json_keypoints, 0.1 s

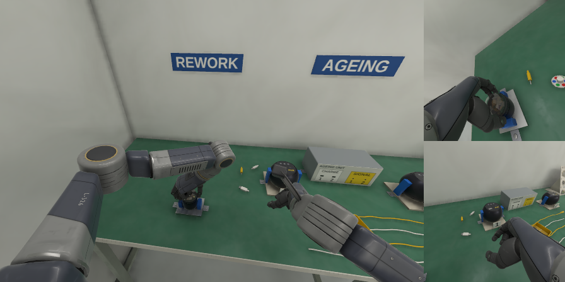R 473 -125 939, 34 41 -85, 77 -64 0, 14, tips 15 26 125, 15 67 125, 6 43 75, -10 40 67, -22 39 60. L 514 163 853, 0 1 -100, 18 -98 0, 52, tips 17 -12 125, 25 -79 126, 7 -78 125, -10 -42 56, -22 -42 51. Base. Camera 122 13 1373, 82 13 -56, 16 -99 0
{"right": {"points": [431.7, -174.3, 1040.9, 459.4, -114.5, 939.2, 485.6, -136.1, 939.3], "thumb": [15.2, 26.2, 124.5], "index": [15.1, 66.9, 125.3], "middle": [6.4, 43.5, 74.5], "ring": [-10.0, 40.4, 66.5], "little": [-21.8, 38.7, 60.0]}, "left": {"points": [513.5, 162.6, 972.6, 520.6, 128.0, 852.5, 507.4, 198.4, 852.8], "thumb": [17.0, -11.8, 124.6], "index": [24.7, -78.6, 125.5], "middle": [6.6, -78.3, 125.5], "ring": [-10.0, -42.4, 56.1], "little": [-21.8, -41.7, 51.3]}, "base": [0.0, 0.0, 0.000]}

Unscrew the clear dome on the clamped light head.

{"right": {"points": [431.6, -174.2, 1041.3, 459.2, -114.3, 939.6, 485.7, -136.1, 939.7], "thumb": [15.4, 26.3, 124.6], "index": [14.8, 67.7, 125.4], "middle": [6.3, 43.4, 74.6], "little": [-21.0, 38.7, 59.8]}, "left": {"points": [513.5, 161.6, 972.8, 523.3, 134.9, 852.8, 503.4, 188.3, 852.9], "thumb": [17.6, -46.9, 116.6], "index": [22.0, -59.3, 121.1], "middle": [6.0, -59.5, 120.0], "ring": [-10.4, -41.9, 56.6], "little": [-21.3, -41.3, 51.6]}, "base": [-0.1, 0.0, 0.000]}
